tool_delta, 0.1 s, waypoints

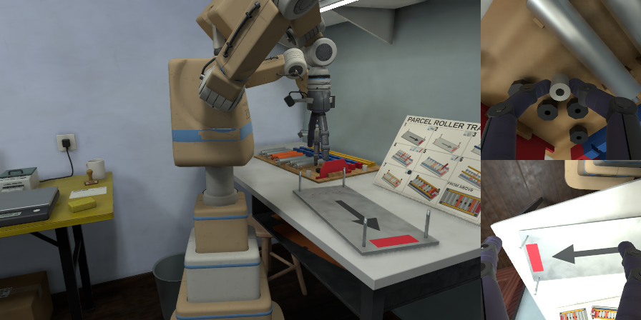R 195 183 834, 0 100 0, -4 0 100, 126, tips 0 -74 146, 0 74 147. L 337 383 1449, 0 100 0, 30 0 96, 15, tips 0 15 146, 0 -16 146. Base. Camera 428, -1 24 97, 100 3 0

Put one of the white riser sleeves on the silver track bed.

R500500500501500500500i500500500 L515499426500500500485t500493497i500512496 B500500500
